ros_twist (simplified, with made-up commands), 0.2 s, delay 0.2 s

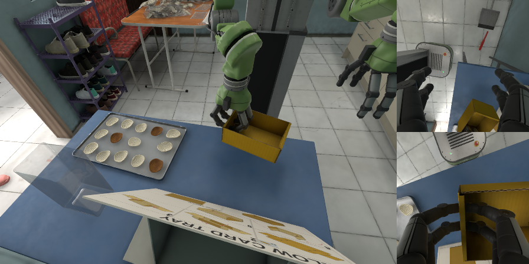R 436 -94 115, 1 -1 -100, 28 96 -1, 2, tips 18 -9 129, 18 9 130, -18 9 129, -18 -9 130. L 355 228 217, 1 0 -100, 99 15 1, 120, tips 19 68 146, 18 -68 147, -18 -68 147, -18 68 146. Base. Camera 875 -57 555, -65 -21 -73, -26 96 -5

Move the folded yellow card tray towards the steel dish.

right_twist: {linear: {x: 0.000, y: 0.000, z: 0.000}, angular: {x: 0.00, y: 0.00, z: 0.00}}
right_gripper: {position: 0.000}
right_thumb: {thumb_x: 0.000, thumb_y: 0.000, thumb_z: 0.000}
right_index: {index_x: 0.000, index_y: 0.000, index_z: 0.000}
right_middle: {middle_x: 0.000, middle_y: 0.000, middle_z: 0.000}
right_ring: {ring_x: 0.000, ring_y: 0.000, ring_z: 0.000}
left_twist: {linear: {x: 0.000, y: 0.000, z: 0.000}, angular: {x: 0.00, y: 0.00, z: 0.00}}
left_gripper: {position: 0.120}
left_thumb: {thumb_x: 0.000, thumb_y: 0.000, thumb_z: 0.000}
left_index: {index_x: 0.000, index_y: 0.000, index_z: 0.000}
left_middle: {middle_x: 0.000, middle_y: 0.000, middle_z: 0.000}
left_ring: {ring_x: 0.000, ring_y: 0.000, ring_z: 0.000}
cmd_vel: {linear: {x: 0.091, y: -0.253}, angular: {z: 0.01}}
